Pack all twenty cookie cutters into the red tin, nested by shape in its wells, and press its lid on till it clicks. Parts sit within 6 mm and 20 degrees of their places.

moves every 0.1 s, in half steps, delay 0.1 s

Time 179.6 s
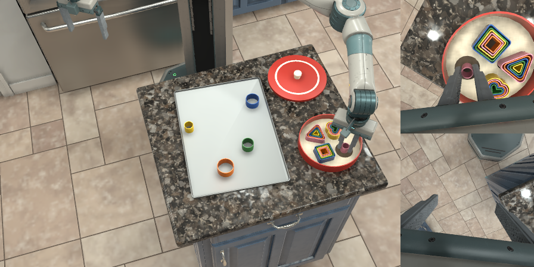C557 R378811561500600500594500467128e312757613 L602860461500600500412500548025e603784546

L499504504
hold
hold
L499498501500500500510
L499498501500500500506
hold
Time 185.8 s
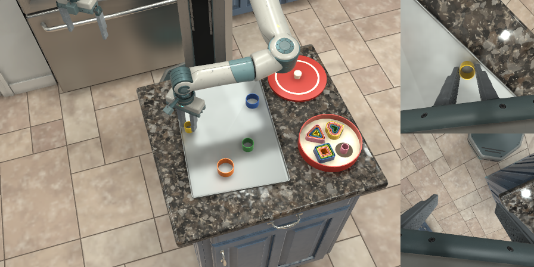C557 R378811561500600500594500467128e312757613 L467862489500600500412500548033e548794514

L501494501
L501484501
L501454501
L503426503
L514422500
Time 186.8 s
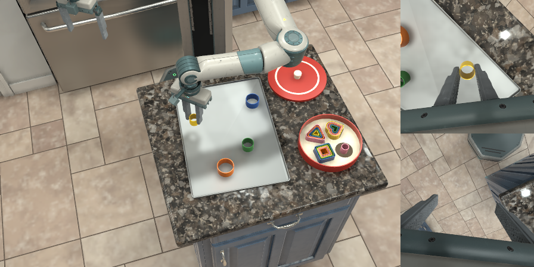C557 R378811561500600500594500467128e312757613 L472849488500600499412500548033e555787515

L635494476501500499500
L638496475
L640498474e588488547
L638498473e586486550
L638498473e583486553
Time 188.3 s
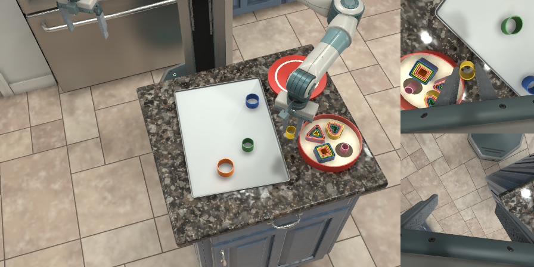C557 R378811561500600500594500467128e312757613 L558847470499600501412499548033e601781544

L637498474
L637500474
L634504474e500496500
L621510479e496496493
L604514482
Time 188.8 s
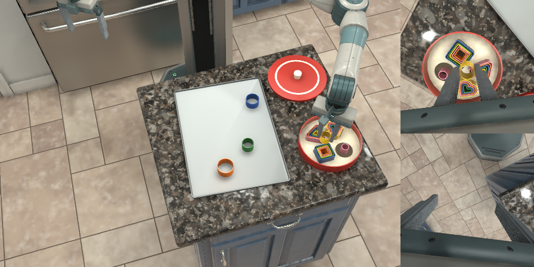C557 R378811561500600500594500467128e312757613 L587848464499600501412499548033e604781547

L576516488
L551512491
L527508495
L511502500
hold
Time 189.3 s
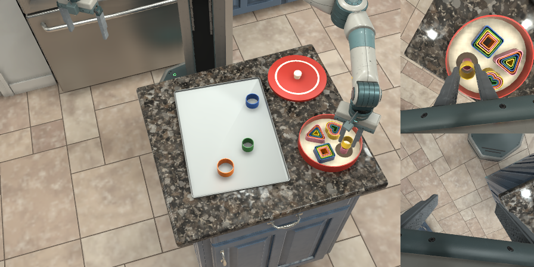C557 R378811561500600500594500467128e312757613 L602851461500600501412499548033e603781546

hold
hold
L494502503
L492506503500502500500
L492512503
L494518503
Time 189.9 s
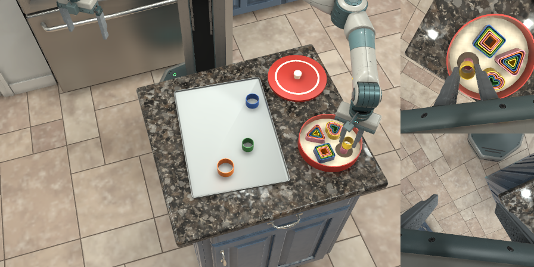C557 R378811561500600500594500467128e312757613 L603852461500600500412500548033e604781546

L497524503
L497530503
L497534503
L500532503
L500526503
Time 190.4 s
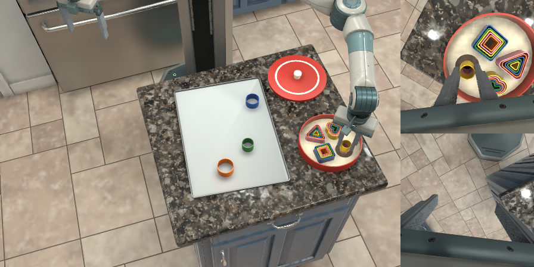C557 R378811561500600500594500467128e312757613 L602858461500600501412500548033e603783546

L499518501
L497510503
hold
hold
hold
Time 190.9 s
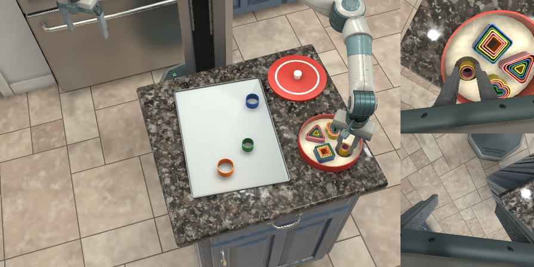C557 R378811561500600500594500467128e312757613 L602862461500600500412500548033e603784546

L500498503500500500510
L500498503500500500506
hold
hold
L497494503
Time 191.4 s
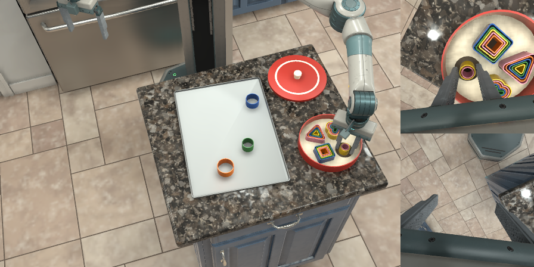C557 R378811561500600500594500467128e312757613 L602862461500600500412500548039e603785546

L497490503
L497472503
L500446503
L493430504
L479430505
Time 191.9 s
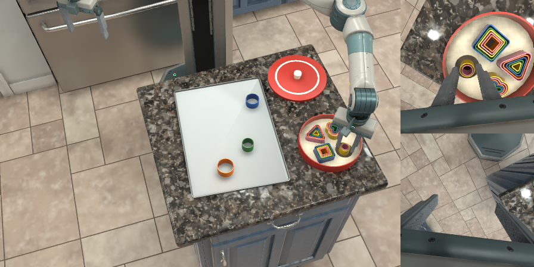C557 R378811561500600500594500467128e312757613 L602857461500600500412500548039e603783546

L453444508500500500512
L427458509
L398472513
L377482514
L363488515
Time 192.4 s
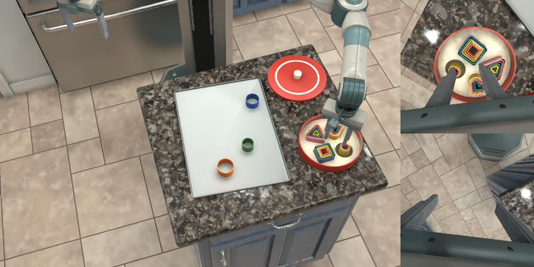C557 R378811561500600500594500467128e312757613 L589848462500600500412500548051e604781547

L356492516
L353494516e467502465
L352496518e461500460
L352496518
L352498518
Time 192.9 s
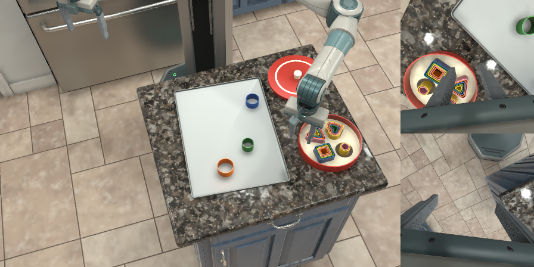C557 R378811561500600500594500467128e312757613 L560847465501600500412501548051e599781542

L353502516
L353510516
L362522516
L377532514
L404538513
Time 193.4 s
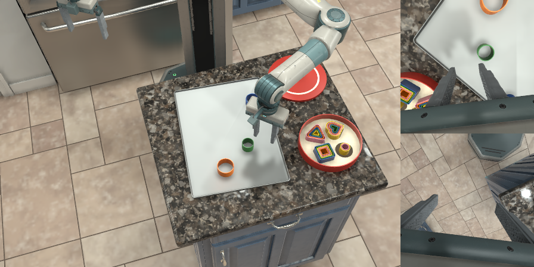C557 R378811561500600500594500467128e312757613 L530849467501600500412500548051e588783532

L432536509
L459528508
hold
L492506503
L497500503
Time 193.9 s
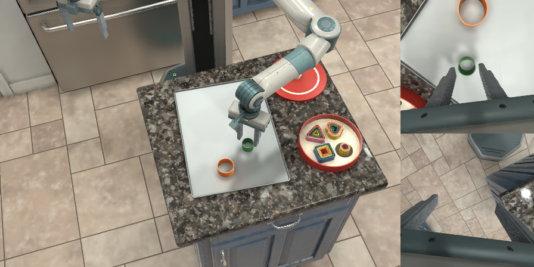C557 R378811561500600500594500467128e312757613 L519856468500600500412500548051e581787527

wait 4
L501498501
hold
hold
L503508503
L504516501
L504526501
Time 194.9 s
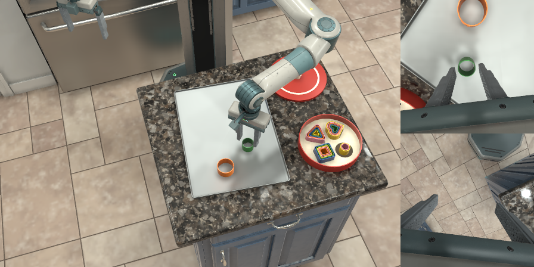C557 R378811561500600500594500467128e312757613 L519856468500600500412500548051e581788527

L501528501
L500524503499498501500
L500516503
L501508501
L501502501500500500500
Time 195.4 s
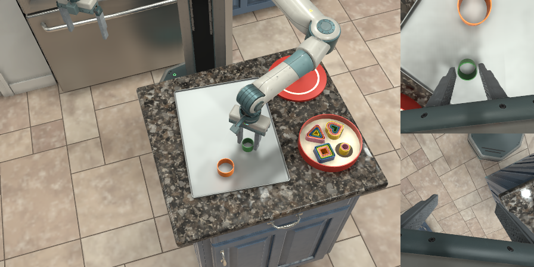C557 R378811561500600500594500467128e312757613 L519861468500600500412500548051e581790528

hold
L499498501500500500490
hold
L500498503
hold
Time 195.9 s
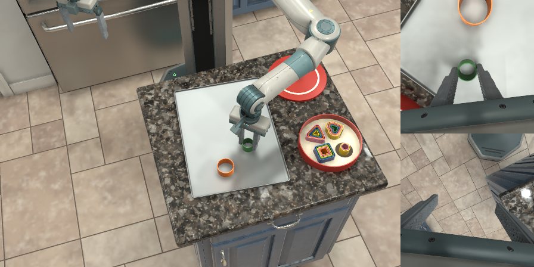C557 R378811561500600500594500467128e312757613 L519862468499600500412499548041e581790528

L500498503500500500494
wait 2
L500494503
L500484503
L500454503
L501426501
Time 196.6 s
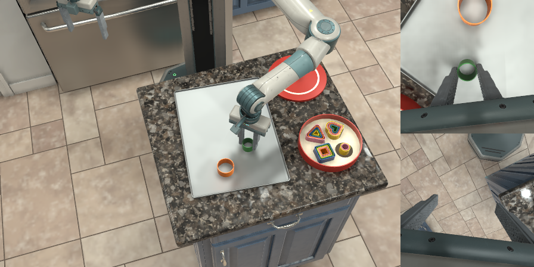C557 R378811561500600500594500467128e312757613 L519862468499600500412499548041e581790528

L513422501
L530436501
L558458498
L586474495e540482528
L613484493e550484538
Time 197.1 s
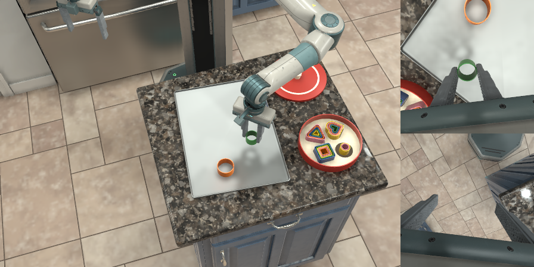C557 R378811561500600500594500467128e312757613 L524849468499600500412500548041e584785529

L631490491e553484540
L641494490
L644496490
L646496491
L646498491
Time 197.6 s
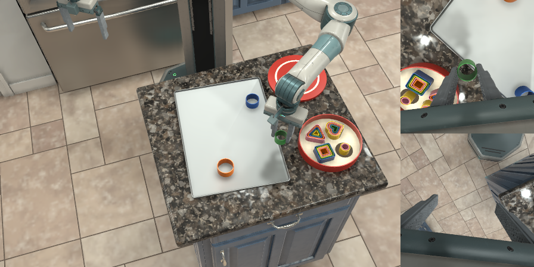C557 R378811561500600500594500467128e312757613 L547847466499600500412499548041e595782538

L646498491
L646498491
L644500490
L643504491
L629510491
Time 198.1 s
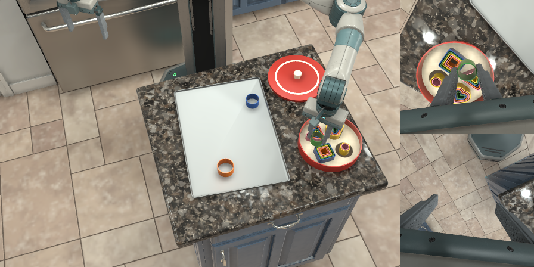C557 R378811561500600500594500467128e312757613 L577847463499600501412499548041e603781545

L610514493
L581516495
L554514499
L530508501
hold
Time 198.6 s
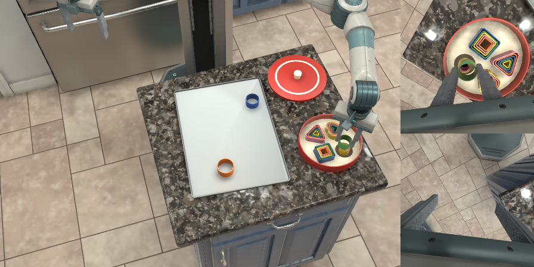C557 R378811561500600500594500467128e312757613 L601851461499600501412499548041e604781546

L503498503499500499500
hold
hold
hold
hold
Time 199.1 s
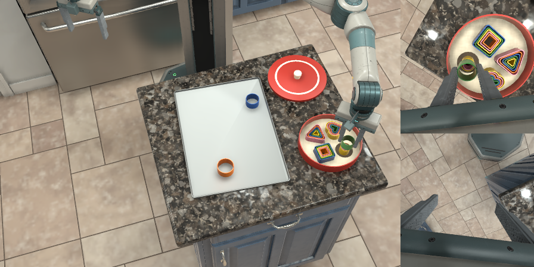C557 R378811561500600500594500467128e312757613 L603851461500600500412500548041e604782547

hold
L496496501
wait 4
L497504503
L494514503500502500500
L494528503
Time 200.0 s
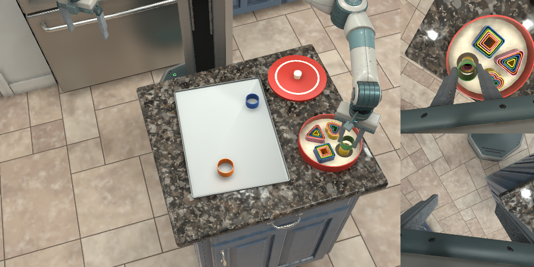C557 R378811561500600500594500467128e312757613 L603852461500600500412500548041e604782547

L497536503
L499540504
L497538503
L497530503
L497520503
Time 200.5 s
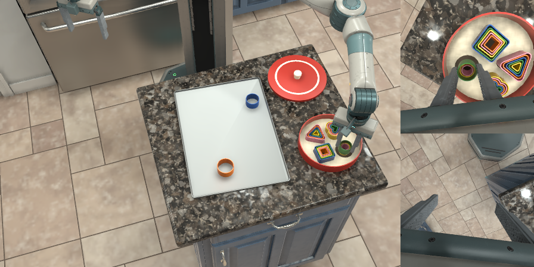C557 R378811561500600500594500467128e312757613 L602860461500600500413499548041e603784546

L500510503
L500504503
hold
hold
L500498503500500500510
L500498503500500500506
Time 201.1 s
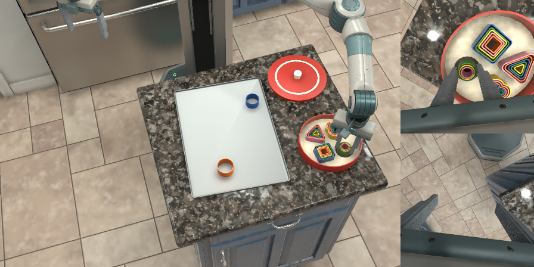C557 R378811561500600500594500467128e312757613 L602862461499600500413499548041e603785546

hold
hold
hold
L497492503
L497484503
L497460503
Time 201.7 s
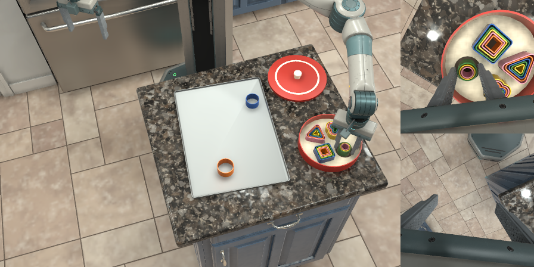C557 R378811561500600500594500467128e312757613 L602862461499600500413499548047e603785546

L496436504e501476499
L487428510e506472503
L473436522500500500512
L452452537
L431466553
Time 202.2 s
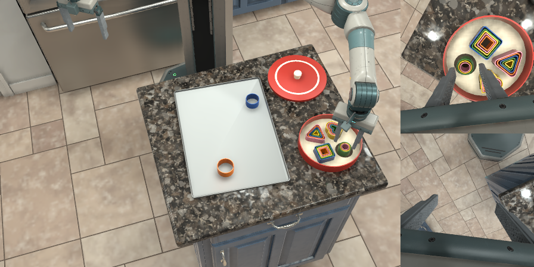C557 R378811561500600500594500467128e312757613 L601853461499600500413499549052e605781548

L410478566
L396484578
L387490585
L382494589
L382498589
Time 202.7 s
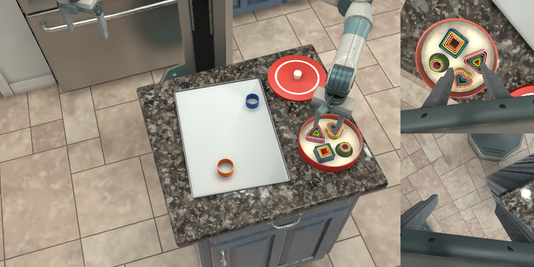C557 R378811561500600500594500467128e312757613 L585847473500600499413500548059e611779556

L381498588
L381498588501498501500
L380498589
L380498589
L380500589e484500473
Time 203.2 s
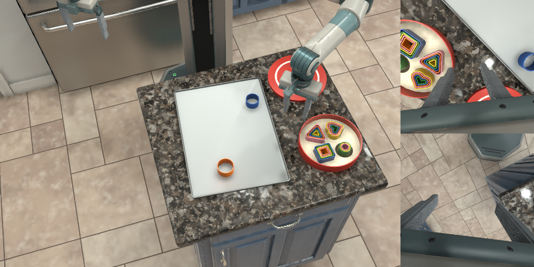C557 R378811561500600500594500467128e312757613 L559847492500600499412501548059e613779558

L381508588e477504466
L385516586
L395528579
L410536569
L433538552
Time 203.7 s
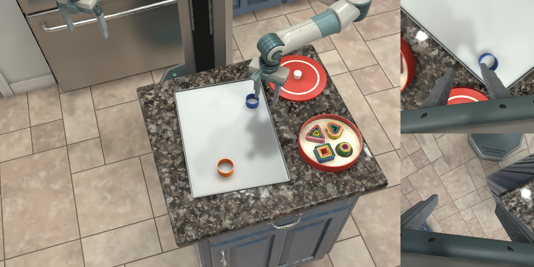C557 R378811561500600500594500467128e312757613 L535849509500600499412501548059e608780552

L454534536
L473522522
hold
hold
hold
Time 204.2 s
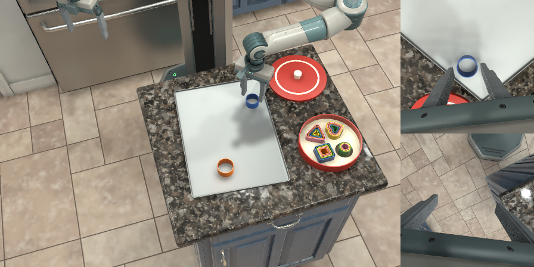C557 R378811561500600500594500467128e312757613 L526855516500600500412500548059e605784548

hold
hold
hold
L501500501
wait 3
L501508501
L501518501
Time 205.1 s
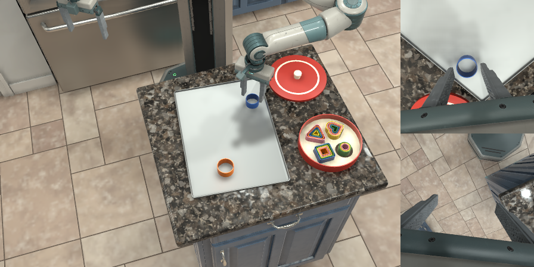C557 R378811561500600500594500467128e312757613 L526856516500600500412500548059e605784548

L501526501
L499528501500502500500
L499524501
L499516501
hold
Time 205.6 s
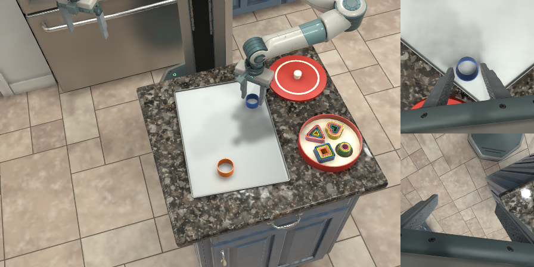C557 R378811561500600500594500467128e312757613 L526860516500600500412500548059e604785548

hold
L500500503
L500500503500500500490
hold
hold
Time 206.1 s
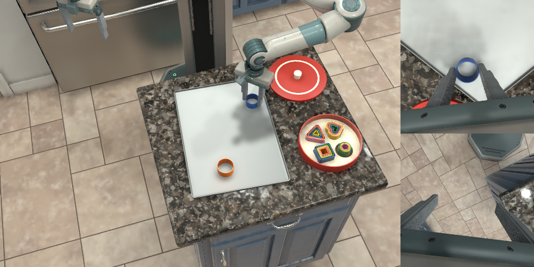C557 R378811561500600500594500467128e312757613 L526862516500600500413500549050e604786548

hold
L500498500500500500494
hold
hold
L500494503
L500484503
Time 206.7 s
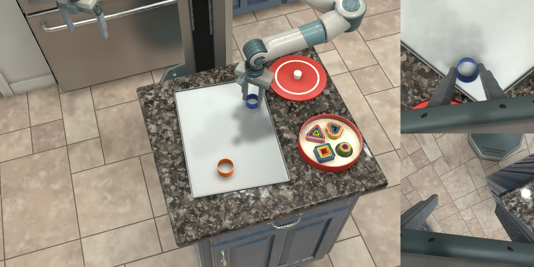C557 R378811561500600500594500467128e312757613 L526862516500600501413500549049e604786548

L500454503
L501426501
L510424496
L522438486
L546460470
